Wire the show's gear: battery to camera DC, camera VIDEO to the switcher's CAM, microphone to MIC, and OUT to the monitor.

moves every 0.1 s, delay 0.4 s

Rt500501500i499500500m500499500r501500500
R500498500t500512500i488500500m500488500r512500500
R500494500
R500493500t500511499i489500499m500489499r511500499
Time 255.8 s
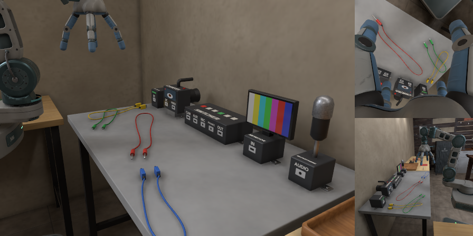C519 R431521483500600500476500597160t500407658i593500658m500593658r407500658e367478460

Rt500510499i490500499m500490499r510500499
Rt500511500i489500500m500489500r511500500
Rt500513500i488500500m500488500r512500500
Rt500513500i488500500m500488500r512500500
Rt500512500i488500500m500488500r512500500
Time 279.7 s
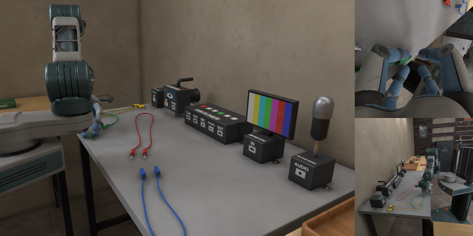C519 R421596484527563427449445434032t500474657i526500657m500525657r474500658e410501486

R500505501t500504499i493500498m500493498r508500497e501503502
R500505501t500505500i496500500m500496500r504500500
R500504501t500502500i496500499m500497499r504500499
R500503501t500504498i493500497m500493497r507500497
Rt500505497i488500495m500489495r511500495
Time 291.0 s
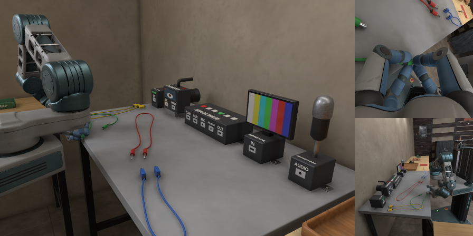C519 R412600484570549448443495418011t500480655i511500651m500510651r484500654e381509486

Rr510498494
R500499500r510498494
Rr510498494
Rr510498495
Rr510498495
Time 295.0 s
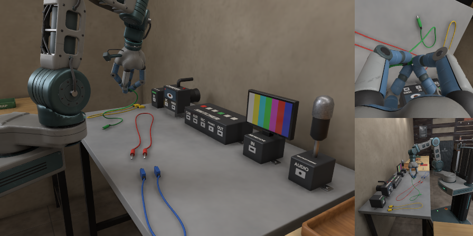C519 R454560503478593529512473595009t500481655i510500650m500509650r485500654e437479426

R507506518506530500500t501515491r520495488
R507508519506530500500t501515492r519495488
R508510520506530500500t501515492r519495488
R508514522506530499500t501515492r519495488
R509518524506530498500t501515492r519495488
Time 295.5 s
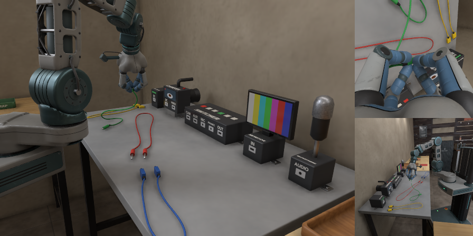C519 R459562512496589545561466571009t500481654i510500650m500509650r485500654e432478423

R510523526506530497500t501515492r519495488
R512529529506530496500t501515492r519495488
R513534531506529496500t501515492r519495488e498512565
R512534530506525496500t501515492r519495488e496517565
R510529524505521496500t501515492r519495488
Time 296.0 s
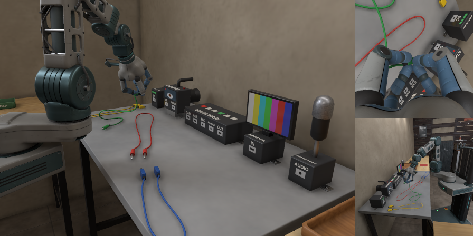C519 R464569524524584549589461524009t500481654i510500650m500509650r485500654e431478431

R505517514503512497500t501515492r519495488
R501506505501504498500t501515492r519494488
Rt501515492r519494488
Rt501515492r519494488
Rt501515492r519494488
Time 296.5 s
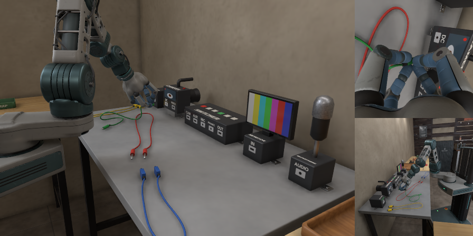C519 R471585538549578540587456480009t500481654i510500650m500509650r485500654e429484461

Rt501515492r519494488
Rt501515492r519494488
R502502505500501499500t501515492r519494488
R505504513501501498500t501515492r519494488
R508506519501502498500t501515492r519494488
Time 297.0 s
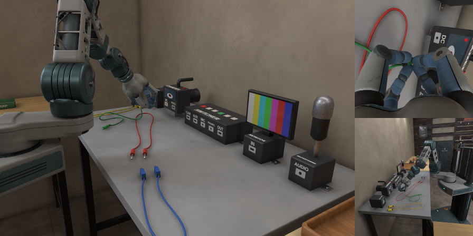C519 R471585538550577540587455478009t500481654i510500650m500509650r485500654e428485465

R509506520502502497500t501515492r519494488
R509506521502502497500t501515492r519494488
R509506521502502497500t501515492r519494488
R507505516502501497500t501515492r519494488
R504503507t501515492r519494488
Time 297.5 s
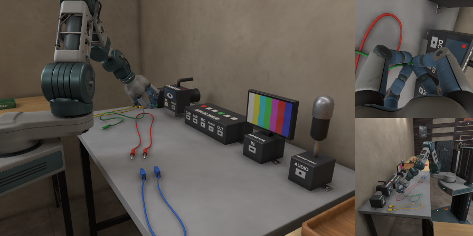C519 R474587544553575540585453476009t500481654i510500650m500509650r485500654e428487470

Rt501515492r519494488
Rt501515493r519494489
Rt501515493r519494489
R502499502t501516492r519494488
R505499507501501499500t501516491r519494488
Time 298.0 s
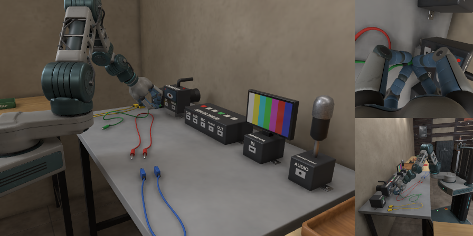C519 R477590552557572541582450473009t500481654i510500650m500509650r485500654e428492479

R507500509t501516491r519494488
R507500507501501499500t501516492r519494489
R506499504t501515492r519494488
R505499503t501515492r519494488
R504500502t501515492r519493489
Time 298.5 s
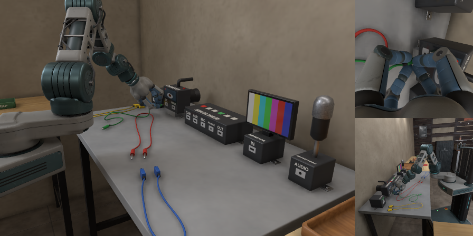C519 R478589554558571541582450472008t500481654i510500650m500509650r484500654e428493480

R504500502t501515492r518493489
R505500502t501515492r518493489
R505500503t501516492r518493489
R506500503t501516492r518493489
R507500504t501516492r518493489
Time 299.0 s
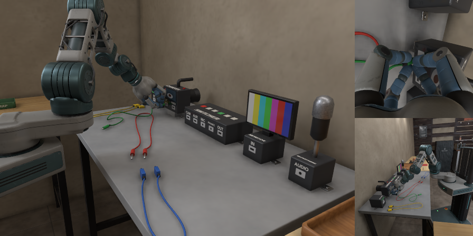C519 R481589556558570541581449471008t500481654i510500650m500509650r484500654e429494482

R508500503t501516492r519493489
Rt501516491r519493488
Rt501516491r519493488
R506500502t501516491r519493488
Rt501515492r519493489
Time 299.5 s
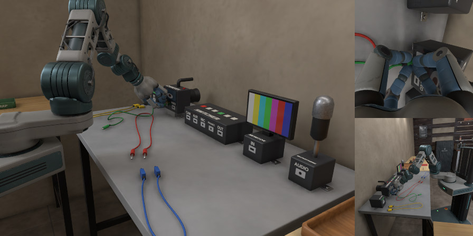C519 R482590557558571541582450472008t500482654i510500650m500509650r484500654e430495483

R506499502t501514492r519493489
R507498501t501514492r519493489
R508497501t501515492r519493489
R509498502t501516492r519493489
R509499503t501516492r519493489
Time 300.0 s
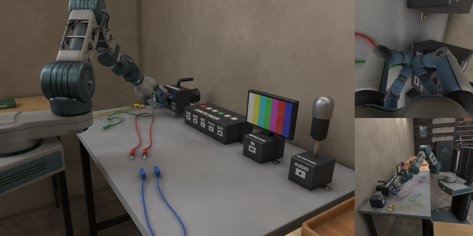C519 R483590557558571541582450472008t500482654i510500650m500509650r484500654e430495483

Rt501515492r519493489
Rt501515493r519493489
Rt501515492r519493489
Rt501515492r519493489
Rt501515492r519493489
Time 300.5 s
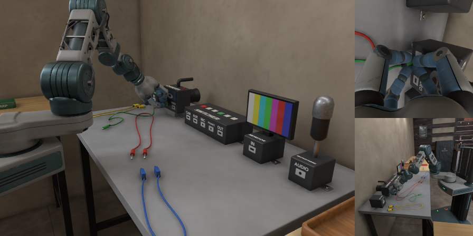C519 R483589557557571540582450472008t500482654i510500650m500509650r484500654e431494483

Rt501515493r519493489
Rt501515493r519493489
Rt501522488i478500485m500479485r527494482
Rt501523486i476500483m500477483r529494480
R508499504t501523485i476500482r530494479
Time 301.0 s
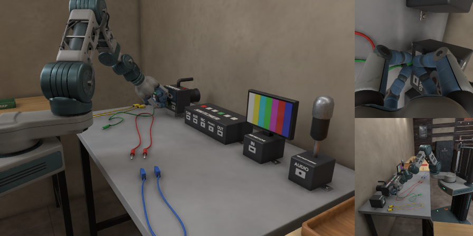C519 R483589557557571540582450472008t500482654i510500650m500509650r484500654e431494483

R510500505t501522487r530494479
Rt500520488r532500476
hold
hold
R510499505
hold
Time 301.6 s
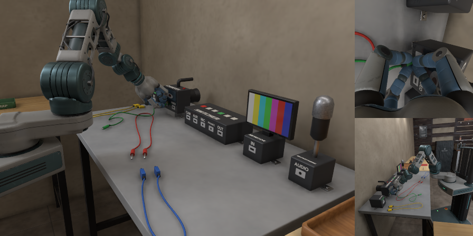C519 R483590557557571540582450472006t500483653i509500650m500508650r484500654e431495483

hold
R506499503502501499500
R502499502
R501499502
R501498502
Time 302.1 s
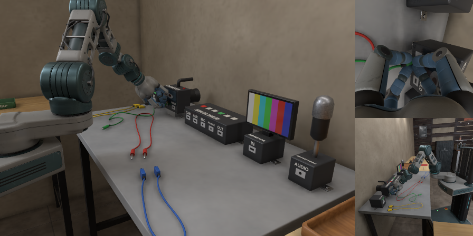C519 R483590557557572540582450472007t500483653i509500650m500508650r484500654e431495483

R502499503
R504499505
R506499505
R508498506
R509498507
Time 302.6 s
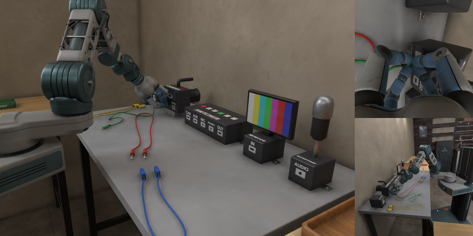C519 R483589557558571540582450471006t500483653i509500650m500508650r484500654e431494483

R509498507
R507500505
hold
hold
R507499503
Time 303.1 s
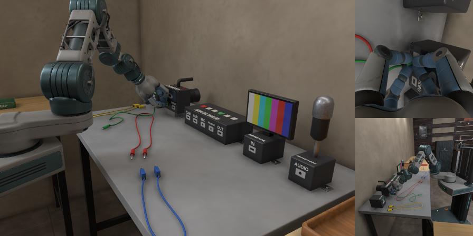C519 R484589558558571540582450471006t500483653i509500650m500508650r484500654e431495483

hold
hold
R503500501
R500500499
R498500499
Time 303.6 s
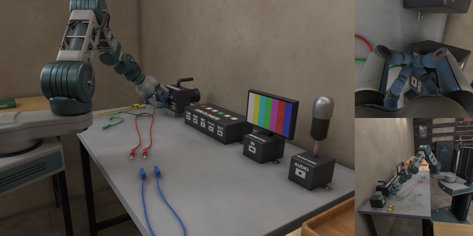C519 R484589558557571540582450471006t500483653i509500650m500508650r484500654e431495483

R497500498
R496500499
hold
hold
hold
R498500500
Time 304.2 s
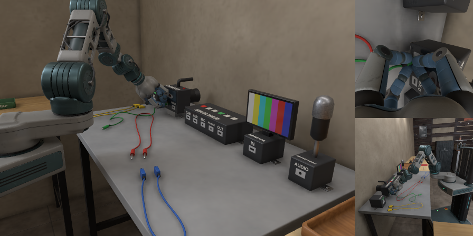C519 R484589557558570541581450470006t500483653i509500650m500508650r484500654e431495483

R499500501t500519490i479500485m500479485r530500480
Rt500516492i483500489m500483489r526500484
Rt500511495i488500493m500489493r518500490
R497500499t500504498i496500498m500496498r507500497
R495499498t500499499i500500499m500500499r500500499
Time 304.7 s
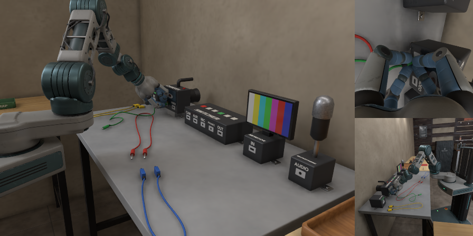C519 R484589557558570541581450470006t500483653i509500650m500508650r484500654e430495483

R492496496t500500499i500500499m500500499
R489491493
R488480486
R488475479t500499501i505500502m500505502r497500501
R492482483t500496503i509500504m500509504r495500503
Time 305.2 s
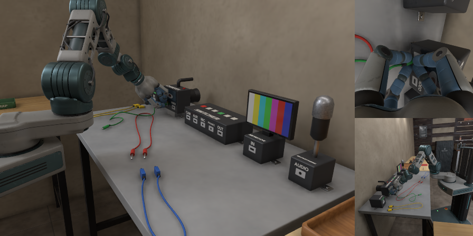C519 R483589557558570541581450470010t500481655i511500652m500510651r482500655e430494483

R498493493t500495503i510500505m500511505r494500503
Rt500495502i508500504m500509504r495500502
Rt500497501i506500502m500506503r496500501
R498499500t500497501i505500501m500505502r496500501
R487497504499499501500i504500501
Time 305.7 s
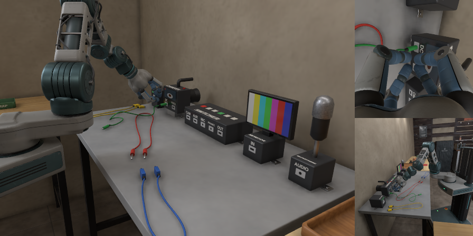C519 R477580550558570542581450471015t500481655i515500653m500515653r481500655e427488474

R473495509499497501500
R462493516499496501500t500499500
R458493521498496502500m500501500
R461495528498496503500
R465499533498495503500
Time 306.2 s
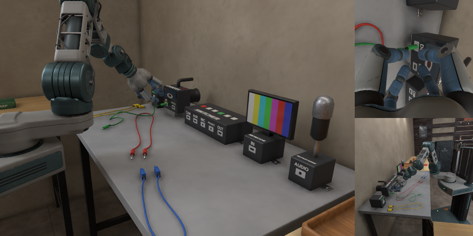C519 R476580551557571541582450471031t500475657i525500657m500525657r475500657e426487473

R469506536498495502500e488513524
R472511537498495502500
R476515532498496502500
R482516526499496502500
R490510514
